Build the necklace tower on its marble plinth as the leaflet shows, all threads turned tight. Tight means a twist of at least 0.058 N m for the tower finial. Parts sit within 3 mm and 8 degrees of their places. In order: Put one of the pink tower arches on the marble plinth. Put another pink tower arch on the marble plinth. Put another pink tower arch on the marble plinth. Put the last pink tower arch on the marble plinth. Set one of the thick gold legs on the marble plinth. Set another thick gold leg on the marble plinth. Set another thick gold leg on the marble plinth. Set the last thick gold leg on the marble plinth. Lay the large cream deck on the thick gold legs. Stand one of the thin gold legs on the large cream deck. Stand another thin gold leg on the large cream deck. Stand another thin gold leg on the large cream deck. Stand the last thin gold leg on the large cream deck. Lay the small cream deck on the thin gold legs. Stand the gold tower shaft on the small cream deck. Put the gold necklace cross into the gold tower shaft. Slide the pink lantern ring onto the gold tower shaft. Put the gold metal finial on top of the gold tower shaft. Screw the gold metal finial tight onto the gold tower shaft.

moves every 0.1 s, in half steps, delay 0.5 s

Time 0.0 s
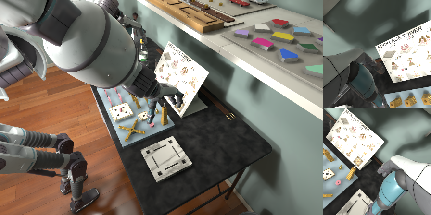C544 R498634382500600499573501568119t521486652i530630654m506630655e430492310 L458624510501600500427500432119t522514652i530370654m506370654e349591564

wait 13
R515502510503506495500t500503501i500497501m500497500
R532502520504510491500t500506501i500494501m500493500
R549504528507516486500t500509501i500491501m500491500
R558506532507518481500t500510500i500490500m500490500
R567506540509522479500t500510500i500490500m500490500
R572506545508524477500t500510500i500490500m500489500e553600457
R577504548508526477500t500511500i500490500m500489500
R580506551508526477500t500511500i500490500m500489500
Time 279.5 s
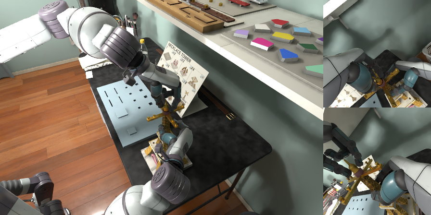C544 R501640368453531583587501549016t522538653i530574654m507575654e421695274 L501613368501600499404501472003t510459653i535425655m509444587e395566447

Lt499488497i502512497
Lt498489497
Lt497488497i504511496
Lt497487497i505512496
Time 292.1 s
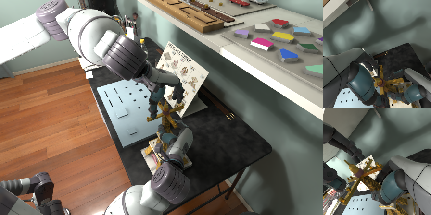C544 R501640368453531583587501549016t522538653i530574654m506575654e421695274 L501613368501600499438500422092t522498653i534386655m509386654e403561429

Lt500491500i500509500m500510500
Lt500490500i500510500m500511500
Lt500489500i500511500m500511500
Lt500499500i500501500m500501500
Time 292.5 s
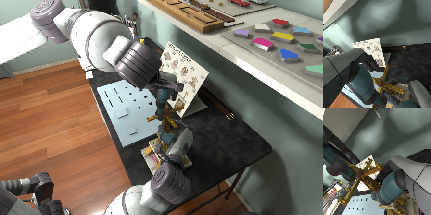C544 R501640368453531583587501549016t522538653i530574654m506575654e421695274 L501613367501600500470500404085t522493653i533388655m509388654e406559418

Lt500493499i500504499m500503499
Lt500501500i500503500m500503500
Lt500497500i500505500m500505500
Lt500500501i500500501m501500500
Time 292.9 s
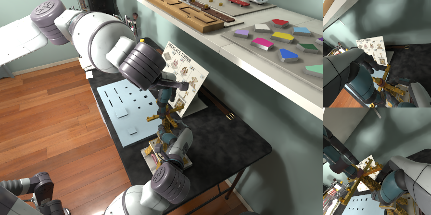C544 R501640368453531583587501549016t522538653i530574654m506575654e421695274 L500613368501600500472500404066t522485653i533398655m509398654e406559418

Lt500491499i500503499m500503499
Lt499500500i500501500m500501500
Lt500498500i500502500
Lm500500501
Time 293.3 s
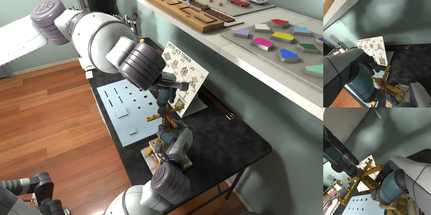C544 R501640368453531583587501549016t522538653i530574654m506575654e421695274 L501613367501600500472500404053t522479653i533406655m509405654e406559418

Lt500496500i500504500m500504500
Lt500496500i500505500m500505500
Lt500496500i500505500m500505500
Lt500496500i500505500m500505500
Li500505500m500505500
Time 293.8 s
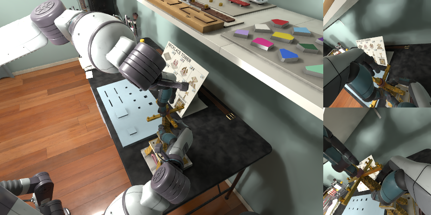C544 R501640368453531583587501549016t522538653i530574654m506575654e421695274 L501613367501600500472500404047t521475653i533408655m509407654e406559418

Lt500496500i500505500m500505500
Lt500496500i500505500m500505500
Lt500496500i500505500m500505500
Lt500496500i500505500m500505500
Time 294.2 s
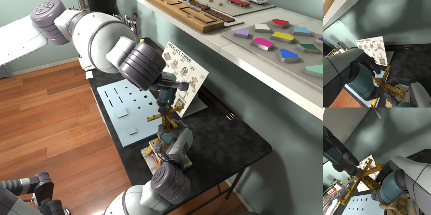C544 R501640368453531583587501549016t522538653i530574654m506575654e421695274 L501613367501600500472500404038t522471653i533413655m509412654e406559418

Lt500496500i500505500m500505500
Lt500496500i500505500m500505500
Lt499496500i500506500m500505500
Lt499495500i500506500m500505500
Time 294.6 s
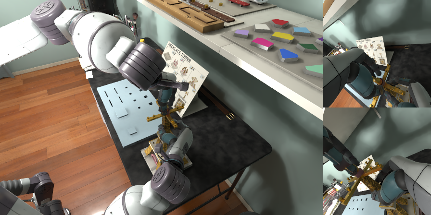C544 R501640368453531583587501549016t522538653i530574654m506575654e421695274 L501613367501600500472500404027t522467653i533419655m509419654e406559418

Lt500495500i500506500m500505500
Lt500499500i500502500m500501500
Ri500485495m500490495 Lt501493498i499504498m500503498
Lt502486496i499507497m500506497
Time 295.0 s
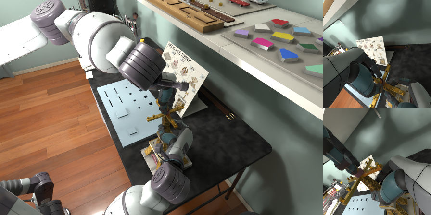C544 R501640368453531583587501549016t522538653i530574654m506575654e421695274 L501613367501600500472500404015t522461653i533426655m509426654e406559418

Lt502481493i498509496m499508496
Lt502482494m499508496
Lt502482494i498510497m499510496
hold
hold
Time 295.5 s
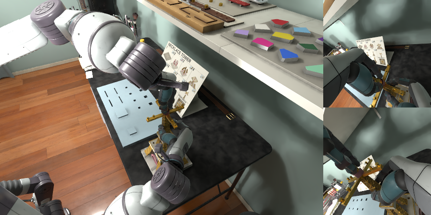C544 R501640368453531583587501549016t522538653i530574654m506575654e421695274 L501613367501600500472500404009t521458653i534430655m509428654e406559418

hold
L501500502500508500500t501488496i498507497m500506497e497492505
L501500502500518500500e492490517
L499500502500528500500
L500500500500534500500
L500500500500538500500
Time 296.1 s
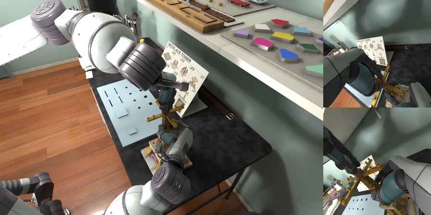C544 R501640368453531583587501549016t522538653i530574654m506575654e421695274 L501613367501600500472500404007t521457653i534431655m509429654e406559418

L500500500500538500500
L498500501500538500500e482496540
L498500501498538501500
L499500502498540501500t499487496
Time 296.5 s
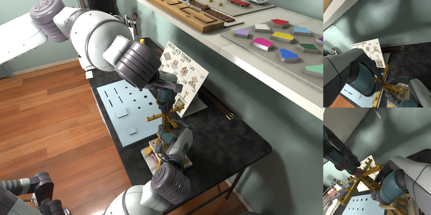C544 R501640368453531583587501549016t522538653i530574654m506575654e421695274 L501613368500600501456501410008t522458653i534430655m509429654e404557422

L501500502498540501500i498508497
L501500502500538500500t498485496i498509497m500506498e480504541
L500500500500538500500t498483495i498510497
L500500500500538500500t498482494i498511496m500507497
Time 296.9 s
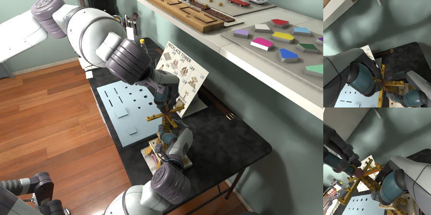C544 R501640368453531583587501549016t522537653i530574654m506575654e421695274 L500613368500600501434501425007t523458653i534430655m509430654e401557430

L500500500498538501500
L501500502498540501500e481512538
L501500502498538499500
L501500502499528498500
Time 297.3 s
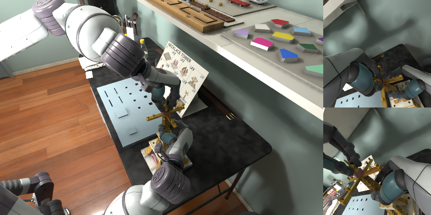C544 R501640368453531583587501549016t522537653i530574654m506575654e421695274 L500613368500600501416501445007t523457653i534430655m509430654e398558438

L498502501500520500500
L500500500500514500500
L500500500498514501500
Rt500526491 L500500500498514501500t495483494
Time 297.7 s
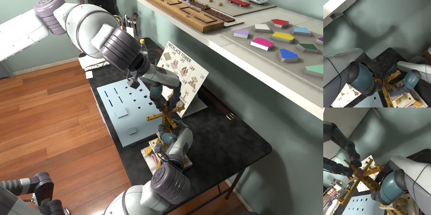C544 R501640368453531583587501549016t523537653i530574654m506575653e421695274 L501613368500600501405501469006t524457653i534430655m509430654e395561445

L500500500500514500500
L500500500500512500500
L500500500500514500500
L501500502500514500500
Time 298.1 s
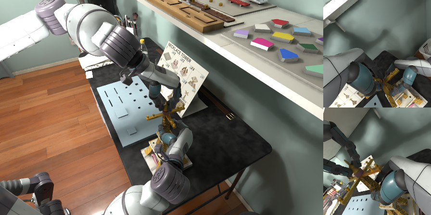C544 R501640368453531583587501549016t523537653i530574654m506575653e421695274 L500613368501600501402501479006t524457653i534430655m509430654e394562447

L501500502500514500500
R500500500500500500500 L500500500500498500500
hold
Rm501492497 Lt494483494
